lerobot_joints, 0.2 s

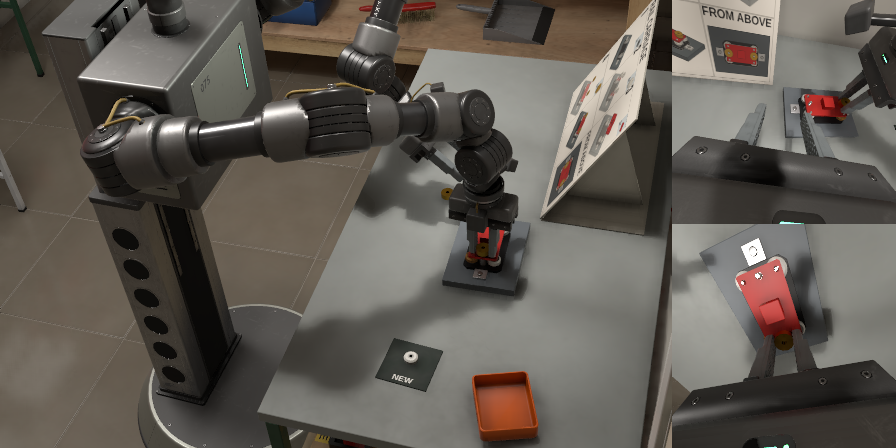R joints 106 -5 -129 62 -60 33 -105, 625 -57 65, 0 0 -100, 100 -8 0, 25. L joints 116 2 -131 128 -66 -50 29, 554 94 119, 80 -12 -59, -14 -99 0, 50. Torso joints 688. Base. Camera 909 -1240 1268, -32 66 -68, 93 34 -10
{"right_j1.pos": 106.3, "right_j2.pos": -5.1, "right_j3.pos": -128.9, "right_j4.pos": 62.1, "right_j5.pos": -60.3, "right_j6.pos": 32.6, "right_j7.pos": -105.5, "right_grip.pos": 23, "left_j1.pos": 116.4, "left_j2.pos": 1.5, "left_j3.pos": -130.9, "left_j4.pos": 128.0, "left_j5.pos": -66.3, "left_j6.pos": -50.3, "left_j7.pos": 29.1, "left_grip.pos": 45, "t1.pos": 687.6, "forward.pos": 0.0, "left.pos": 0.0, "turn_left.pos": 0.0}

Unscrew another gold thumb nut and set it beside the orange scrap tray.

{"right_j1.pos": 107.4, "right_j2.pos": -5.3, "right_j3.pos": -131.1, "right_j4.pos": 63.4, "right_j5.pos": -57.5, "right_j6.pos": 33.8, "right_j7.pos": -133.0, "right_grip.pos": 19, "left_j1.pos": 116.5, "left_j2.pos": 1.5, "left_j3.pos": -130.8, "left_j4.pos": 128.0, "left_j5.pos": -66.4, "left_j6.pos": -50.2, "left_j7.pos": 29.1, "left_grip.pos": 45, "t1.pos": 686.5, "forward.pos": 0.1, "left.pos": 0.0, "turn_left.pos": 0.0}
